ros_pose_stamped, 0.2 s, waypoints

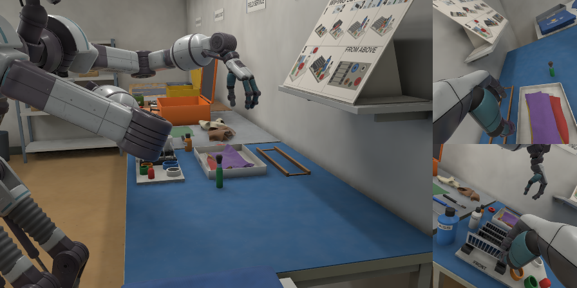R 329 284 93, 12 19 -97, 89 41 19, 0, tips 22 47 153, 30 66 154, 6 66 154. L 695 400 232, 0 -1 -100, -78 63 -1, 64, tips 21 -16 154, 29 -100 155, 6 -100 154. Base. Camera 847 -1097 455, -16 96 -25, 99 16 -2
right_pose: {position: {x: 0.3287, y: 0.2843, z: 0.0934}, orientation: {x: 0.533, y: 0.839, z: 0.113, w: 0.001}}
right_gripper: {position: 0.0000}
right_thumb: {thumb_x: 0.0218, thumb_y: 0.0474, thumb_z: 0.1528}
right_index: {index_x: 0.0300, index_y: 0.0655, index_z: 0.1544}
right_middle: {middle_x: 0.0062, middle_y: 0.0656, middle_z: 0.1544}
left_pose: {position: {x: 0.6948, y: 0.4001, z: 0.2319}, orientation: {x: 0.432, y: -0.902, z: 0.004, w: 0.001}}
left_gripper: {position: 0.0638}
left_thumb: {thumb_x: 0.0212, thumb_y: -0.0159, thumb_z: 0.1535}
left_index: {index_x: 0.0293, index_y: -0.0999, index_z: 0.1547}
left_middle: {middle_x: 0.0056, middle_y: -0.1003, middle_z: 0.1544}
base: {forward: 0.0000, left: 0.0000, turn_left: 0.000}

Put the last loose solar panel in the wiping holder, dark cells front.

right_pose: {position: {x: 0.3293, y: 0.2849, z: 0.0906}, orientation: {x: 0.533, y: 0.838, z: 0.116, w: 0.001}}
right_gripper: {position: 0.0009}
right_thumb: {thumb_x: 0.0236, thumb_y: 0.0630, thumb_z: 0.1476}
right_index: {index_x: 0.0293, index_y: 0.0546, index_z: 0.1501}
right_middle: {middle_x: 0.0059, middle_y: 0.0606, middle_z: 0.1515}
left_pose: {position: {x: 0.6948, y: 0.4001, z: 0.2319}, orientation: {x: 0.432, y: -0.902, z: 0.001, w: 0.001}}
left_gripper: {position: 0.0643}
left_thumb: {thumb_x: 0.0213, thumb_y: -0.0156, thumb_z: 0.1535}
left_index: {index_x: 0.0293, index_y: -0.1001, index_z: 0.1547}
left_middle: {middle_x: 0.0056, middle_y: -0.1004, middle_z: 0.1544}
base: {forward: 0.0005, left: 0.0003, turn_left: 0.001}
